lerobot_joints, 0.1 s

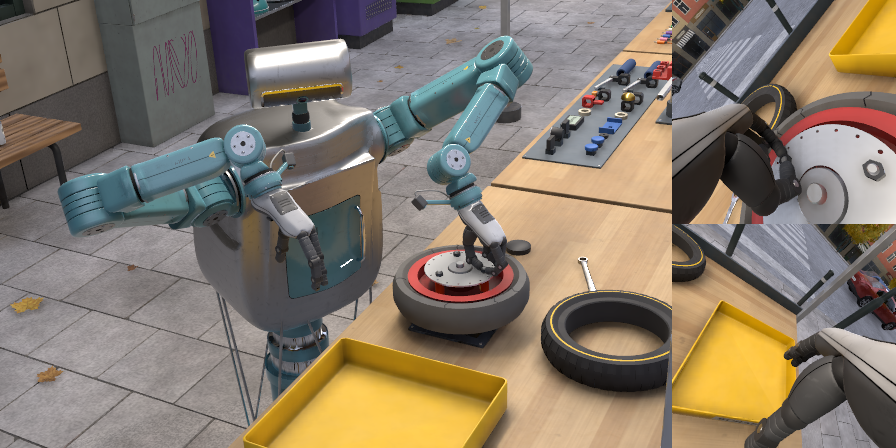R joints 151 66 -104 127 92 -84 61, 447 -261 266, 0 0 -100, 100 0 0, 96, tips 15 -12 123, 21 106 124, 4 106 125. L joints 142 31 -127 126 70 -62 103, 495 131 116, -1 -1 -100, -100 -8 1, 2, tips 18 -34 105, 18 -58 108, 7 -44 63. Torso joints 220. Base. Camera 1616 -1013 1020, -73 52 -44, 61 79 -8
{"right_j1.pos": 150.5, "right_j2.pos": 65.6, "right_j3.pos": -104.4, "right_j4.pos": 126.8, "right_j5.pos": 91.7, "right_j6.pos": -84.3, "right_j7.pos": 60.8, "right_grip.pos": 100, "right_thumb_x.pos": 15.1, "right_thumb_y.pos": -12.1, "right_thumb_z.pos": 123.1, "right_index_x.pos": 21.2, "right_index_y.pos": 105.7, "right_index_z.pos": 124.2, "right_middle_x.pos": 4.1, "right_middle_y.pos": 106.4, "right_middle_z.pos": 125.3, "left_j1.pos": 141.7, "left_j2.pos": 31.0, "left_j3.pos": -127.3, "left_j4.pos": 125.8, "left_j5.pos": 70.3, "left_j6.pos": -62.3, "left_j7.pos": 103.2, "left_grip.pos": 2, "left_thumb_x.pos": 17.5, "left_thumb_y.pos": -34.4, "left_thumb_z.pos": 105.5, "left_index_x.pos": 18.3, "left_index_y.pos": -58.1, "left_index_z.pos": 107.6, "left_middle_x.pos": 6.5, "left_middle_y.pos": -44.4, "left_middle_z.pos": 62.9, "t1.pos": 220.4, "forward.pos": 0.0, "left.pos": 0.0, "turn_left.pos": 0.0}

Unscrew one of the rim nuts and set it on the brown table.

{"right_j1.pos": 150.4, "right_j2.pos": 65.6, "right_j3.pos": -104.4, "right_j4.pos": 126.8, "right_j5.pos": 91.6, "right_j6.pos": -84.2, "right_j7.pos": 60.8, "right_grip.pos": 100, "right_thumb_x.pos": 15.0, "right_thumb_y.pos": -12.0, "right_thumb_z.pos": 123.1, "right_index_x.pos": 21.2, "right_index_y.pos": 105.6, "right_index_z.pos": 124.3, "right_middle_x.pos": 4.0, "right_middle_y.pos": 106.3, "right_middle_z.pos": 125.3, "left_j1.pos": 139.7, "left_j2.pos": 20.1, "left_j3.pos": -124.2, "left_j4.pos": 118.5, "left_j5.pos": 82.4, "left_j6.pos": -78.7, "left_j7.pos": 127.1, "left_grip.pos": 0, "left_thumb_x.pos": 17.8, "left_thumb_y.pos": -36.4, "left_thumb_z.pos": 105.0, "left_index_x.pos": 18.8, "left_index_y.pos": -53.6, "left_index_z.pos": 105.4, "left_middle_x.pos": 6.6, "left_middle_y.pos": -43.9, "left_middle_z.pos": 63.6, "t1.pos": 220.7, "forward.pos": -0.1, "left.pos": 0.1, "turn_left.pos": 0.0}
